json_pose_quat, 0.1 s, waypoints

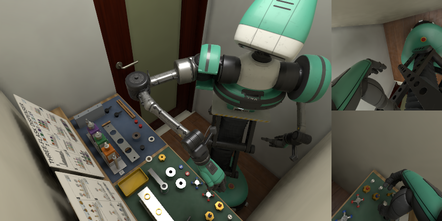R 423 -127 1065, 0 0 -100, 53 85 0, 43, tips 14 18 124, 24 76 126, 6 76 125, -10 40 66, -21 39 59. L 26 209 834, -37 -74 -56, 25 -66 71, 96, tips 15 12 123, 21 -106 124, 4 -106 125, -13 -107 122, -28 -104 102. Base. Camera 766 -238 1846, -64 -13 -76, -19 98 0
{"right": {"position": [0.423, -0.127, 1.065], "rotation": [0.001, 0.274, 0.962, 0.001], "gripper": 0.043, "thumb": [0.014, 0.018, 0.124], "index": [0.024, 0.076, 0.126], "middle": [0.006, 0.076, 0.125], "ring": [-0.010, 0.040, 0.066], "little": [-0.021, 0.039, 0.059]}, "left": {"position": [0.026, 0.209, 0.834], "rotation": [0.411, 0.883, 0.036, -0.224], "gripper": 0.096, "thumb": [0.015, 0.012, 0.123], "index": [0.021, -0.106, 0.124], "middle": [0.004, -0.106, 0.125], "ring": [-0.013, -0.107, 0.122], "little": [-0.028, -0.104, 0.102]}, "base": [0.000, 0.000, 0.000]}

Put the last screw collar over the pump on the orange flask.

{"right": {"position": [0.465, -0.121, 1.033], "rotation": [0.001, 0.274, 0.962, 0.000], "gripper": 0.044, "thumb": [0.013, 0.017, 0.124], "index": [0.024, 0.075, 0.126], "middle": [0.006, 0.077, 0.125], "ring": [-0.010, 0.041, 0.065], "little": [-0.022, 0.039, 0.059]}, "left": {"position": [0.025, 0.209, 0.833], "rotation": [0.414, 0.882, 0.034, -0.223]}}
